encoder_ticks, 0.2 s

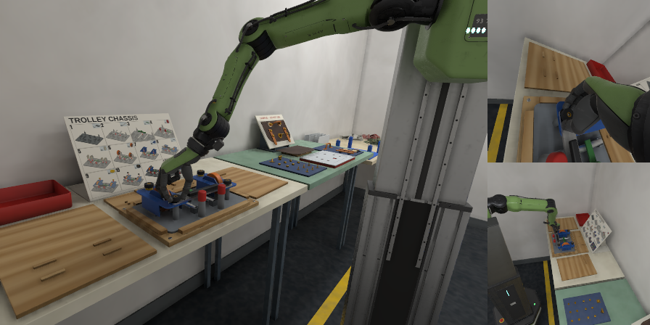R joints -57 76 83 -22 119, 227 -635 91, 0 0 -100, 61 -79 0, 21, tips 12 28 124, 24 62 125, 7 66 125, -10 44 55. Torso joints 906. Base. Camera 803 -223 383, -90 -34 -26, -37 93 6
1394,2910,2990,1796,3407,21,12,28,124,24,62,125,7,66,125,-10,44,55,906,0,0,2048

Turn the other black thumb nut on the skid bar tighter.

1391,2913,2988,1801,3405,29,12,24,124,24,68,125,7,71,125,-10,43,57,906,0,0,2048
